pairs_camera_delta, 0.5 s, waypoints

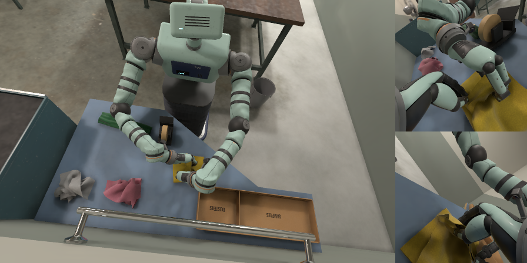R -33 154 857, 27 51 82, 96 -13 -25, 0, tips 13 36 102, 18 48 105, 4 48 104. L -56 203 821, 6 25 97, 100 5 -8, 0, tips 13 -37 102, 17 -45 104, 3 -46 104. Base. Camera 875, 11 -43 -90

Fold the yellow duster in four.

R: position x=-26 y=+3 z=+10 rotation rx=+0.6 ry=+3.7 rz=-2.8 thumb thumb_x=+1 thumb_y=+5 thumb_z=-2 index index_x=+0 index_y=-4 index_z=-1 middle middle_x=+0 middle_y=-1 middle_z=-1 | L: position x=-35 y=+7 z=+17 rotation rx=+0.0 ry=+1.8 rz=-1.3 thumb thumb_x=+1 thumb_y=-4 thumb_z=-1 index index_x=+0 index_y=+2 index_z=-1 middle middle_x=+0 middle_y=+0 middle_z=+0 | base forward=+0 left=+0 turn_left=+0.0
